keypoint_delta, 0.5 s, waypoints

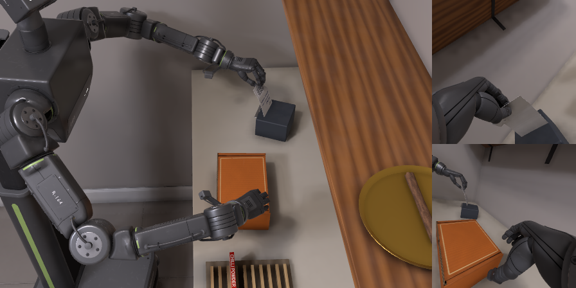R 74 1068 837, -2 88 48, 83 -25 50, 62, tips 12 2 104, 18 77 106, 3 76 105, -10 77 102, -23 78 91. L 131 1036 1300, 56 81 -18, -77 59 25, 0, tips 12 -34 103, 17 -43 105, 3 -46 104, -11 -41 102, -23 -42 92. Base. Camera 1230, 0 71 71, 100 1 0

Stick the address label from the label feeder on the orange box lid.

R500500499497502498505500503t500500500i500500500m500501500r500500500l501499500 L461497363505500513506500517t500496499i500505498m500501500r500500500l500500500
